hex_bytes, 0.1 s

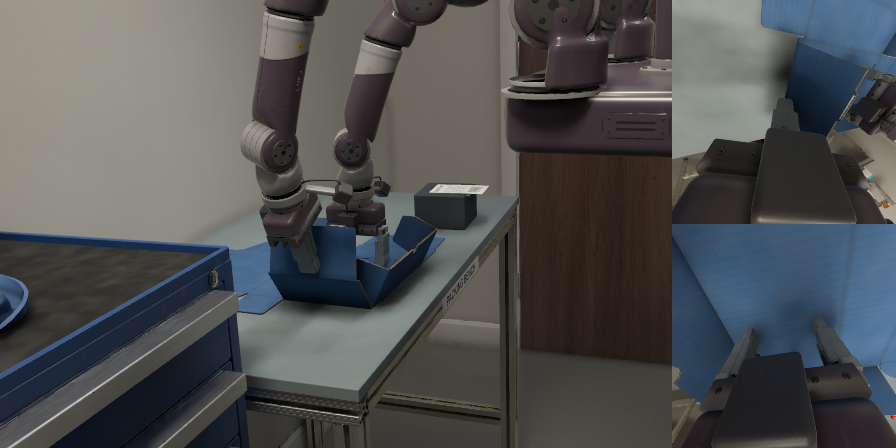R 12 471 1416, 0 100 0, -91 0 42, 80. L -67 397 1239, 17 91 37, 38 -41 83, 0. Base. Camera 1266, -2 26 97, 100 6 0

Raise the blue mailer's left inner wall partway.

7FC7FF7FF80080080024F7FE8B681483D813804FFF800800800
